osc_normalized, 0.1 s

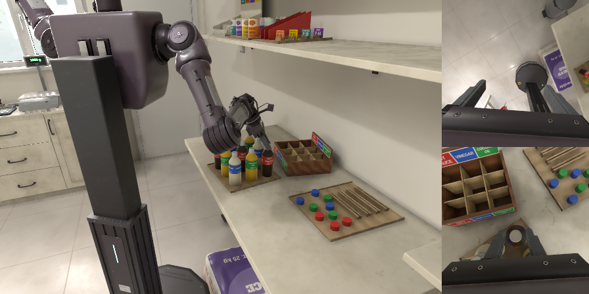R 330 -454 152, 9 -48 -87, -98 -18 0, 40. L 433 298 506, 0 0 -100, 0 -100 0, 110. Base. Camera -745 -555 647, 87 25 -42, 26 -97 -4

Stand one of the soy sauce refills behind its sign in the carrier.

[0.000, 0.000, 0.000, 0.000, 0.000, 0.000, 1.00, -0.001, 0.002, 0.000, 0.000, 0.000, 0.000, -1.00, 0.000, 0.000, 0.000]
